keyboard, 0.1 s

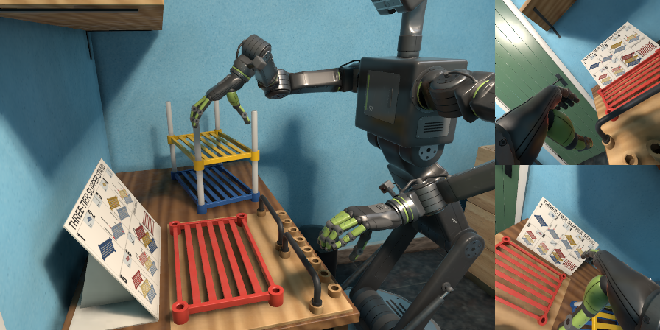R -76 218 946, -1 100 1, -98 0 -22, 96, tips 15 -27 115, 21 120 116, 4 120 116, -13 121 113, -28 116 93. L 192 429 653, -55 82 -14, 80 57 20, 76, tips 15 -1 125, 21 -92 126, 4 -92 126, -13 -93 121, -27 -93 108. Base. Camera 591, -1 34 94, 100 2 0

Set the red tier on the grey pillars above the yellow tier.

L> x1 B -2 23 0.0
